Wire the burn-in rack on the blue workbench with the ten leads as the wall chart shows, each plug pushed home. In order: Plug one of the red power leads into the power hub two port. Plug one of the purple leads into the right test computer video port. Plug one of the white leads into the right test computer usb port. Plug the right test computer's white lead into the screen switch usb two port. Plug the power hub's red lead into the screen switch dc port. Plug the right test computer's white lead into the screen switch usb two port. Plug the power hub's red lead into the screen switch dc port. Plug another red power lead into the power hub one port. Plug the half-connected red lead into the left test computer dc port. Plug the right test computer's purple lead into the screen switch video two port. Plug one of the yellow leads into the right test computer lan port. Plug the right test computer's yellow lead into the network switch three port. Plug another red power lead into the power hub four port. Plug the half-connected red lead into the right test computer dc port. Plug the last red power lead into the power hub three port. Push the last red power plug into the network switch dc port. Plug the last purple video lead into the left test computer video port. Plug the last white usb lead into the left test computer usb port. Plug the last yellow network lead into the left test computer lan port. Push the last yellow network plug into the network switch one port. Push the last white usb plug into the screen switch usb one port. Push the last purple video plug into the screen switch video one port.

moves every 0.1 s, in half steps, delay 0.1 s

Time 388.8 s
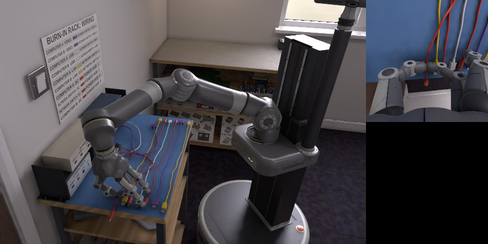C532 R450687429514599498598486484000t500487658i530595676m500507662r470595676e501618508

Rt500505497i500501500m500491494r500501500
Rt500502498i500510495m500497496r500506497
Rt500497499i500520489m500506498r500520488
Rt500494500i500522486m500510499r500518489
Rt500493501i500516489m500511500r500516489
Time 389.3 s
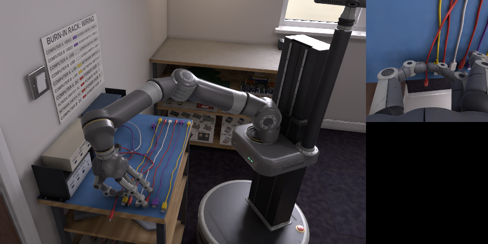C532 R450687429514599498598486484003t500485657i530613667m500510659r470611668e501619508

Ri500512490m500510501r500513490
Rt500498500m500508501
Rr500507495
R500494500m500503501
R501478498
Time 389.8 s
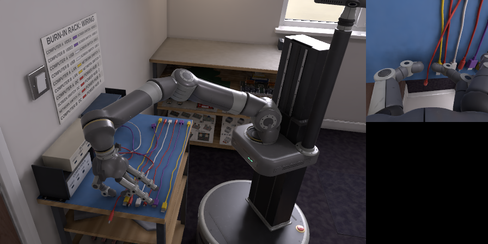C532 R450687429514599498598486484017t500480658i530624657m500521660r470625657e501618508

R499464489499500502500m500499500
R497462465499500508500m500497500
R495468444502500513500
R495474433504500514500e514500431
R494480435504500514500m500499500
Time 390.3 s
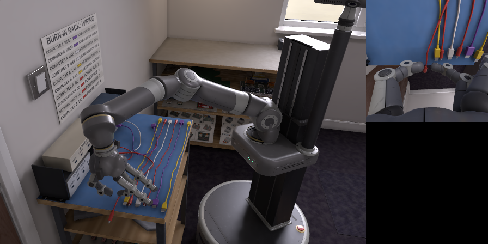C532 R449677418506600499599494484015t500480658i530624657m500518660r470625657e504615497

R494486449503500511500m500499500
R496490467501500509500
R499496485
hold
hold
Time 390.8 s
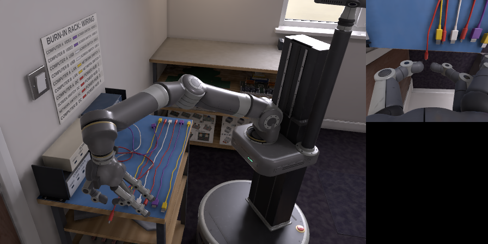C532 R448675410500600501599500484014t500480658i530624657m500518660r470625657e507616488

hold
Rt500496505m500504505
Rt500478516m500523516
Rt500451521m500549520
Rt500436513m500557513
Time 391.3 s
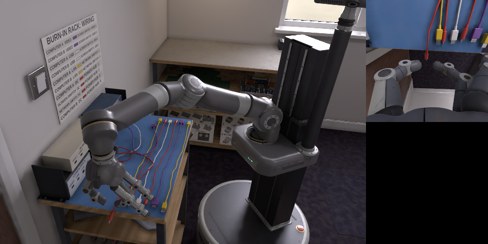C532 R448675410500600500599500484057t500461674i530624657m500541677r470625657e507616488

Rm500548502
Rt500470496m500528496
Rt500486496m500512497
Rt500494498
Rt500499499m500499500
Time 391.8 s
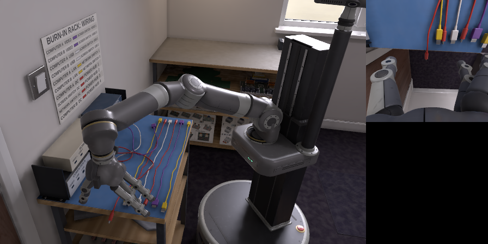C532 R448675410500600500599500484153t500408676i530624657m500590678r470625657e507616488

R500500500497500501500t500509500m500490500
R499500502496500501500t500511500m500488500
R499502502494500500500t500511499m500490499
R500502500494500500500t500509499m500490499
R499504502494500498500t500507499m500489499
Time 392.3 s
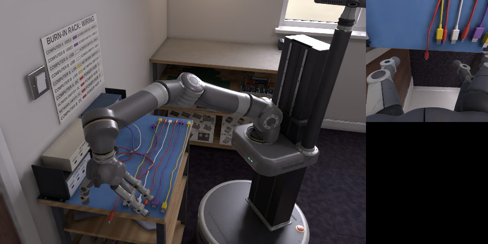C532 R448676410500600497599500484130t500422676i530624657m500575678r470625657e506615492

R499504502492500499500t500506500m500488500
R499504504490500499500t500506500m500487500
R501504504490500499500t500507500m500487501
R499506502490500499500t500508499m500487500
R499506502489500501500t500509500m500488500
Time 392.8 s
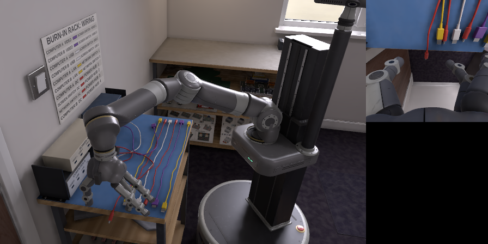C532 R448677410501599488599498484101t500432676i530624657m500555678r470625657e503616500

R499504504487500500500t500509500m500488500
R501506504485500499500t500509500m500488500
R501508504485500499500t500510500m500488500e484518541
R499506504488500498500t500510500m500488500
R499506502488500498500t500510500m500488500
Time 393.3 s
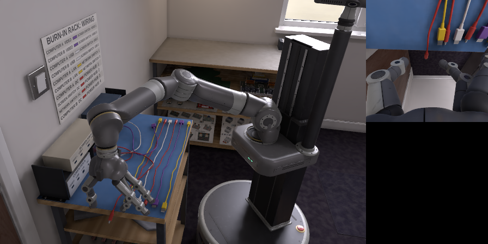C532 R448679411501597477599495484070t500444676i530624657m500537678r470625657e500619510

R501506503487500500500t500511500m500488500
R499506504487500500500t500512500m500488500
R499504504490500499500t500512500m500495500
R499506502490500499500t500512500m500495500
R502504501492500499500t500512500
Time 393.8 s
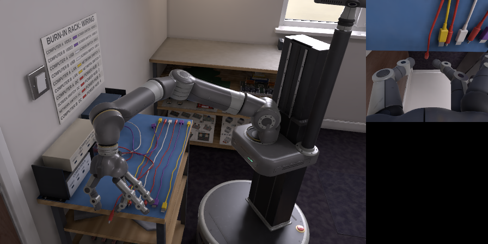C532 R448681411501594467599493485041t500460676i530624657m500524678r470625657e498623518

R499502504492500499500t500513500
R499504502494500500500t500513500
R499504502494500500500t500506498i500498502m500490497r500499501
R502502501t500501500i500501500m500500499r500500499
R500502500496500499500t500503500m500502500
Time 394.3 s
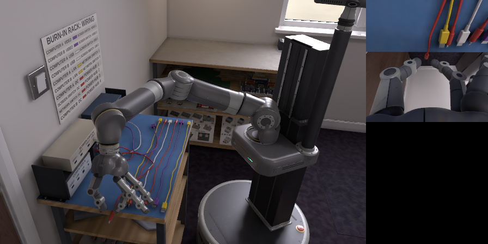C532 R448681412501592461599492485020t500474675i530624657m500517677r470624657e498625523

R500502500496500499500r500501499
Rr500503497
Rt500501500r500503497
Rr500504496
hold
hold
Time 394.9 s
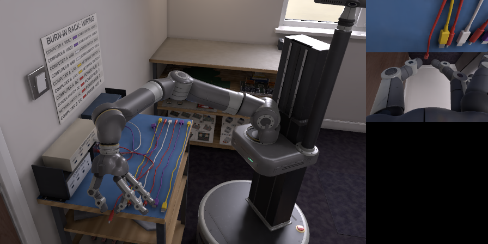C532 R448682412502592460599492485022t500476676i530625656m500521678r470621660e498626524

R500512500
R502526501502500501500
R502530501504500499500
R502526501e495514496
R500516500e496512499
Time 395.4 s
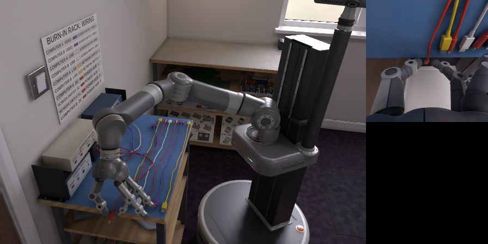C532 R448687412502592462598492485022t500476676i530625656m500521678r470621660e497628523

Re498506499
hold
hold
hold
Rt500505500m500496500r500504497
hold
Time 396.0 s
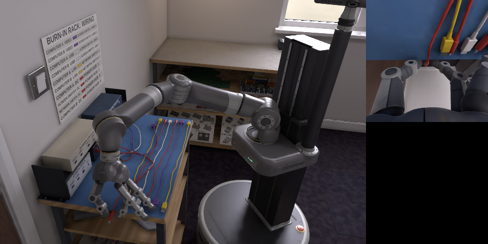C532 R448688412502592462599492485021t500477676i530625656m500521678r470622660e497629523

hold
Rt500505500m500496501
Rt500505500m500496501
Rt500506500m500495500
Rt500506500m500494500
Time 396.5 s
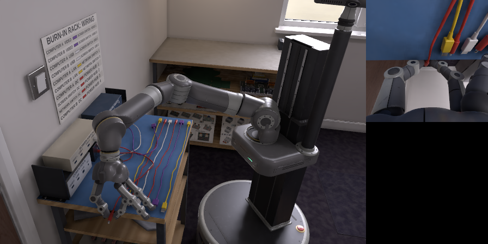C532 R448688412502592462599492485010t500482677i530625656m500515679r470625657e497629523

Rt500507497i500498501m500490496r500499501
Rt500520490i500495504m500469484r500495505
Rt500533481i500493506m500453468r500493506
Rt500536478i500492506m500449463r500492506
Rt500536478i500492506m500449462r500491507
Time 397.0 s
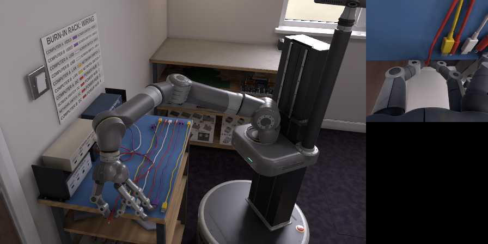C532 R448688412502592462599492485005t500485675i530619662m500512678r470616665e497629523

Ri500492506r500494504
Rt500535479i500492505r500497502
Ri500492505
Ri500513489r500508494
Ri500516487r500508494
